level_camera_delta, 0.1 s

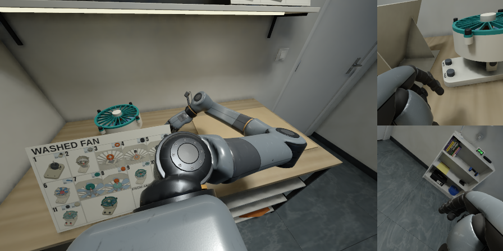R 438 280 -252, 0 100 0, 97 1 25, 96, tips 17 -13 122, 29 106 123, 6 107 125, -18 107 121. L -90 441 509, -35 89 28, 71 6 70, 46, tips 17 -4 122, 27 -89 124, 6 -44 75, -13 -40 66. Base. Head 76 40. Camera 547, 0 64 77, 100 0 0

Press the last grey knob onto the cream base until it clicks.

R499500500t500500500i500500500r500500500 L507499503499500498501t500500500i500500500m500500499r500500499 B500500500
